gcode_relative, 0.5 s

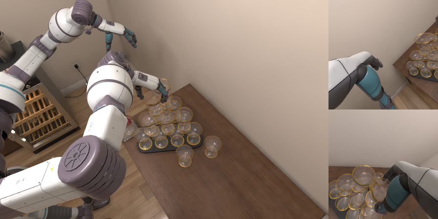R 691 102 357, 1 0 -100, 92 -40 0, 78, tips 21 9 153, 30 108 155, 6 107 154. L 620 444 406, 0 0 -100, -100 0 0, 119, tips 21 13 152, 30 -130 154, 6 -130 154. Camera 645 -530 1123, 8 58 -81, 95 -29 -11

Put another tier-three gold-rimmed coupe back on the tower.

T1 G91 G1 X-1.1 Y0.7 Z-5.6 A0.0 B0.0 C0.0 S63.3
T2 G91 G1 X0.0 Y0.3 Z0.0
